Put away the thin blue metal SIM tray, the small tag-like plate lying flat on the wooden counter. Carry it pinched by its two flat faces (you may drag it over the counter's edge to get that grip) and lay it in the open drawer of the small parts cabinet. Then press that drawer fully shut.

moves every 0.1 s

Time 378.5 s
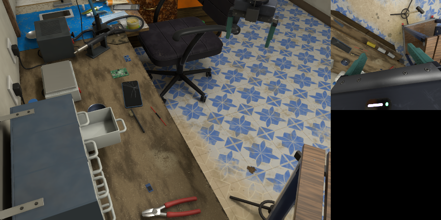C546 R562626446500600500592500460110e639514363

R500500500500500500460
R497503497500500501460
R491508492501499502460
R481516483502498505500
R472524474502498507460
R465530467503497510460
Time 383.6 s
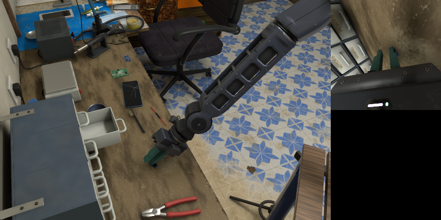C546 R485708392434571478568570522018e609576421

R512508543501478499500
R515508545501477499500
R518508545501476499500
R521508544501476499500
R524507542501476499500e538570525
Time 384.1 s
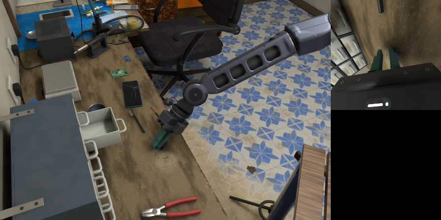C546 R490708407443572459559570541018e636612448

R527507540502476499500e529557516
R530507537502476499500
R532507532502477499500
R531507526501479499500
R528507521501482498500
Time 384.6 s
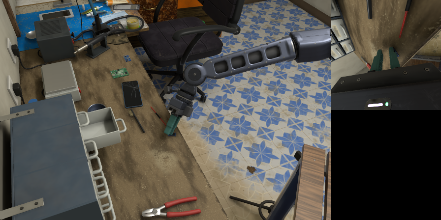C546 R503708422461572443540569560018e646630453

R522507515501487498500
R517507510501491498500
hold
R506507503501497499500
hold
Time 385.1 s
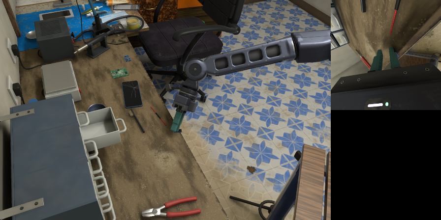C546 R508708425467572439534569564019e648633454

hold
hold
R503499501501500499500e502498500
R504493501500502500500e507497501
R506491502498505503500e518502504
R508492503495509506500e529510506
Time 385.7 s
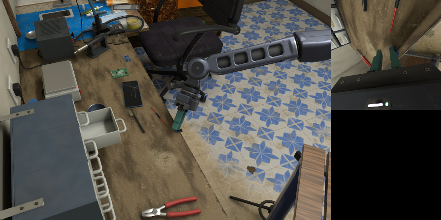C546 R509707425464571439535570562021e650633454

R510495505492512509500
R512497506490514511500
R513498507489515512500
R513498506489516513500
R513499506489516513500
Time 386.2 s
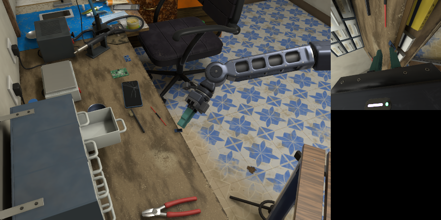C546 R514705428441555440533584544021e668644457

R512501506489517513500
R510502505489516512500
R508504504489516512500e541554490
R506506503489516512500e537559487
R505508502489516513500e535563483
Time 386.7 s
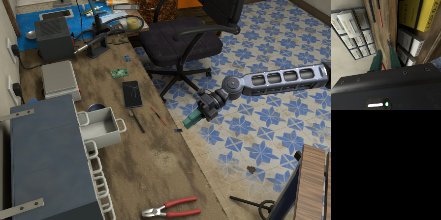C546 R517707430422536448526593524021e686664454

R503509501489516513500e529562481
R500509500490515512500e523560479
R496508499492513509500
R492506497494509507500
R488504495496505504500
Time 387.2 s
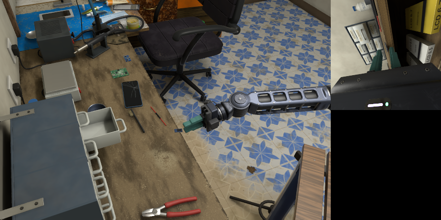C546 R517710430409517462515599507021e695686447

R487502494
R489501495
hold
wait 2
R500500500500500500480
hold
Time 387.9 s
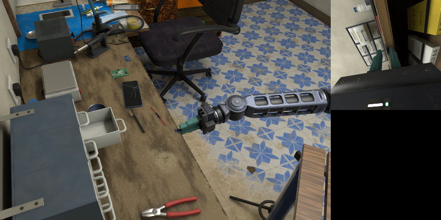C546 R513711428408514463513599505021e692689446

hold
hold
hold
hold
R500498500
R499491499501500498500
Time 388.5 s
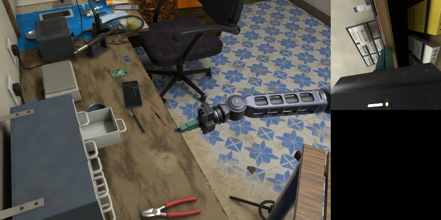C546 R513711428408514463513599505001e692689446

R496481499502501496500
R492471497503501493500
R487465496504501491500
R482463494504500489500e470407523
R478464493505500488500
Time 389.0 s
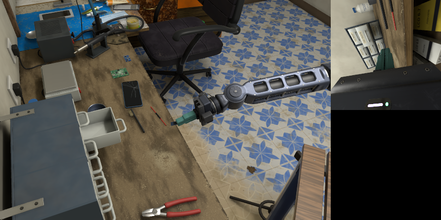C546 R509698427410526465524597509001e686663454

R474465492505500487500
R470467491505500486500
R467467491506500486500
R465467490506500485500
R463466489506500485500
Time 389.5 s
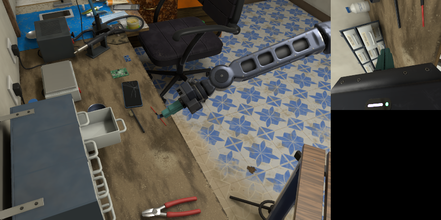C546 R496685423418546468543589517001e664619455

R461464488506500483500
R458462488507500482500
R455459487508500481500
R452460486508500481500e427424442
R450463484508501481500e428441441
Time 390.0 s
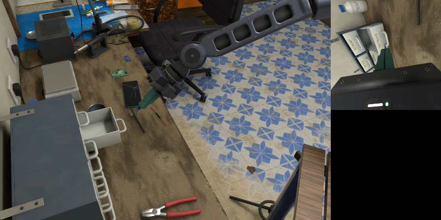C546 R477669417433569473564572525001e635580437

R448473483507501482500e428461444
R447484482507501484500
R446498481505500487500
R448509481504500490500
R456518484503500493500
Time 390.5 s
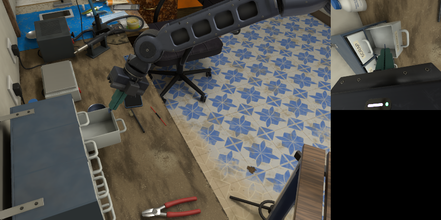C546 R455665410448583479577556530001e605572416

R465524487
R473528490
R478532492501500499500
R480533492
R481532493
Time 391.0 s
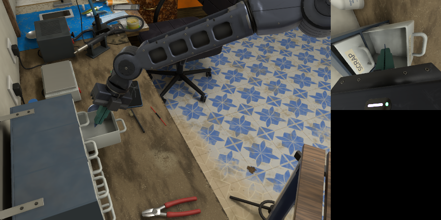C546 R444678405451585481579553531001e591582410

R485527494
R488519495e488518499
R492513497
R495508498
R497505499
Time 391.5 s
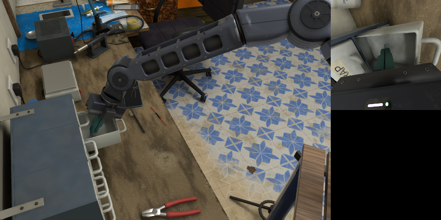C546 R440685404451585481579553531001e586589409

hold
hold
hold
R500500499500500500517
hold
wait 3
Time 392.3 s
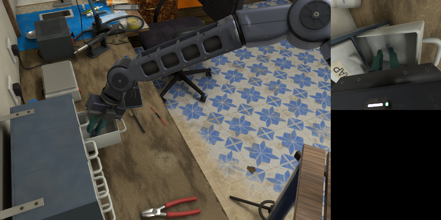C546 R440685404451585481579553531018e585590409

hold
R501499501
R504500502
R507498503
R510490504
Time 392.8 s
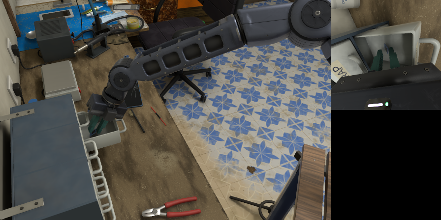C546 R441685404451585481579553531018e586589410

R512482505
R513477505
R511480504
R506486502
hold
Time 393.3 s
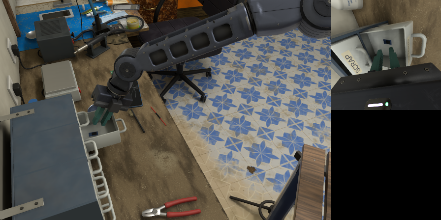C546 R445678406451585481579553531018e591583411

hold
hold
R507492502499500503482
R514486505497500507500
R526480510495500513500
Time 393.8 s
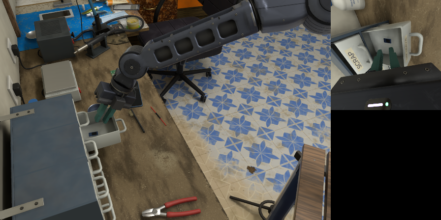C546 R448675407447582480577557530016e594581413

R534482513493500516500
R540493515492500519500
R539506515491500520500
R528521510492500519500
R514528505494500517500
